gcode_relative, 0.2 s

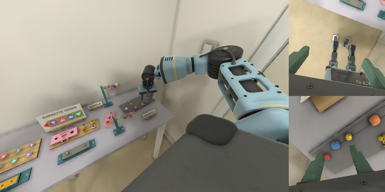R 562 -361 904, 16 -6 -98, 38 92 1, 53. L 332 155 1240, 0 0 -100, 0 -100 0, 110. Base. Head -37 40. Camera 168 -51 1351, 61 -45 -65, -60 -80 0

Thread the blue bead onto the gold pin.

T1 G91 G1 X-0.4 Y-1.2 Z0.0 A0.2 B-0.2 C0.4 S52.7
